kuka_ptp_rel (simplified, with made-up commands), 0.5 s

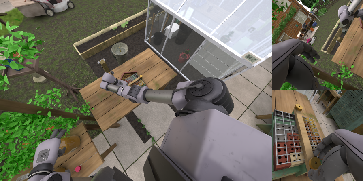R joints 38 -3 32 -16 -104 159, 476 -304 120, 1 0 -100, -91 -42 -1, 36, tips 15 21 125, 23 72 125, 5 72 125, -11 40 65, -27 37 58. L joints 11 5 135 32 -96 -33, 480 200 422, 34 -2 -94, -63 74 -24, 72, tips 15 -4 124, 24 -90 126, 5 -90 125, -11 -40 66, -27 -38 59. Torso joints 667. Base. Head -60 69. Camera 188 -49 954, 18 -31 -93, -87 -50 0

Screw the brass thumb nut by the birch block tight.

R: PTP_REL {A1 -19.31, A2 -4.35, A3 26.77, A4 -25.80, A5 15.76, A6 -48.82}
R: GRIP(35.9)
R: SET_ring({ring_x 0.2, ring_y -0.1, ring_z 1.4})
R: SET_little({little_x 0.3, little_y 0.0, little_z 1.7})
L: PTP_REL {A1 0.09, A2 -0.12, A3 -0.09, A4 -0.08, A5 -0.01, A6 -0.08}
L: GRIP(71.6)
